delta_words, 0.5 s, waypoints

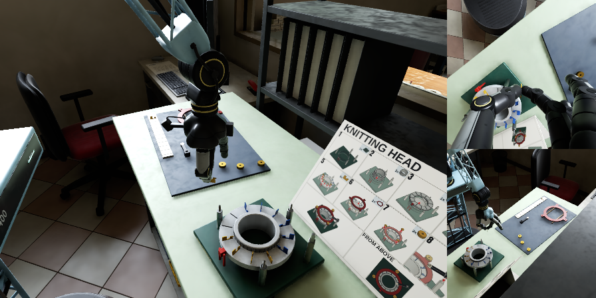R -41 461 560, 0 100 0, 15 0 99, 0, tips 0 -11 175, 30 94 176, 0 8 177, -30 96 176. Base. Camera 632, 0 57 82, 100 0 0

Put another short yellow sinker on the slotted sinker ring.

R right 44 down 47 near 86 cw 5t500510495i500500500m500484493r500500500
